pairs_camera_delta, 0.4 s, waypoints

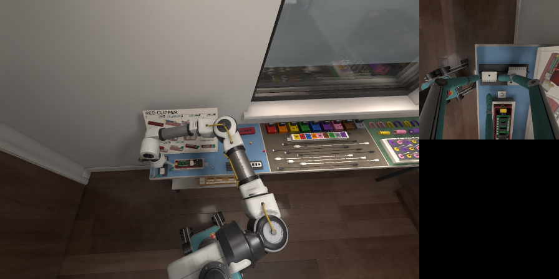R -272 187 1023, 0 50 87, 45 -77 44, 52, tips 0 -33 199, 27 16 199, -28 16 199. Base. Head -22 60. Camera 1010, 0 -49 -87

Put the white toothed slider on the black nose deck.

position x=+0 y=+5 z=+10 rotation rx=+0.1 ry=+0.0 rz=+0.0 grip=+1 thumb thumb_x=+0 thumb_y=+0 thumb_z=+0 index index_x=+0 index_y=+0 index_z=+0 middle middle_x=+0 middle_y=+0 middle_z=+0 | base forward=+0 left=+0 turn_left=+0.0
